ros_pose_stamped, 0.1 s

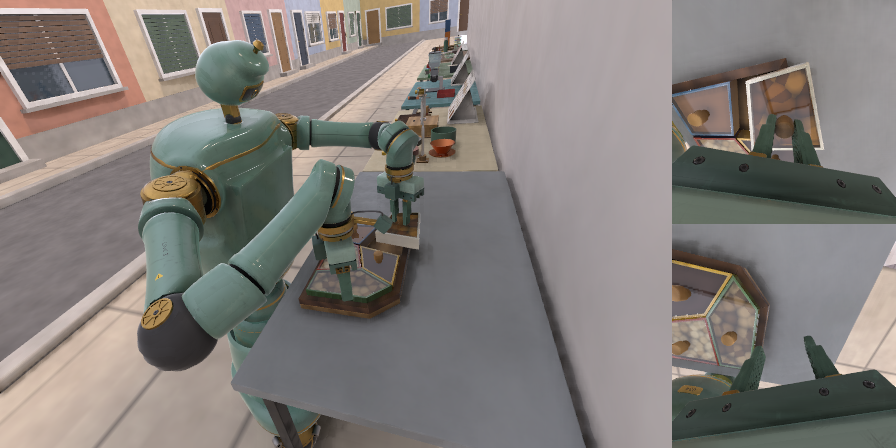R 418 -222 142, 0 0 -100, 44 -90 -1, 55. L 484 70 118, 0 0 -100, 91 -41 0, 23. Base. Camera 604 -649 561, -34 79 -52, 94 32 -14
right_pose: {position: {x: 0.4180, y: -0.2221, z: 0.1425}, orientation: {x: -0.974, y: -0.227, z: 0.001, w: 0.002}}
right_gripper: {position: 0.0549}
left_pose: {position: {x: 0.4837, y: 0.0704, z: 0.1177}, orientation: {x: 0.841, y: 0.542, z: -0.001, w: 0.002}}
left_gripper: {position: 0.0229}
base: {forward: 0.0000, left: 0.0000, turn_left: 0.000}

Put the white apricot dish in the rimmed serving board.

right_pose: {position: {x: 0.4178, y: -0.2222, z: 0.1425}, orientation: {x: -0.974, y: -0.227, z: 0.001, w: 0.002}}
left_pose: {position: {x: 0.4541, y: 0.0680, z: 0.1174}, orientation: {x: 0.852, y: 0.523, z: -0.004, w: 0.000}}
left_gripper: {position: 0.0001}
base: {forward: 0.0000, left: -0.0002, turn_left: 0.000}
